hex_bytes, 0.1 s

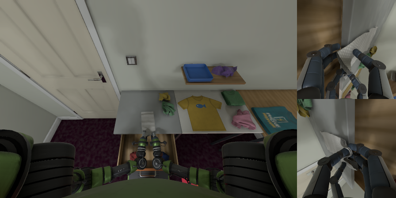R 40 874 243, -13 64 76, 1 77 -64, 0, tips 0 -2 144, 12 11 143, -12 7 148. L -30 888 245, 13 64 76, -1 -77 64, 30, tips 0 24 145, 12 -23 147, -12 -23 147. Base. Head 0 55. Camera 1693, 0 82 57, 100 0 0

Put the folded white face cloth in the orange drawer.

800800800800800800FFF8008008008008008008008008007FF80B7F4800800800C26800800800800800800800800800800800800800800
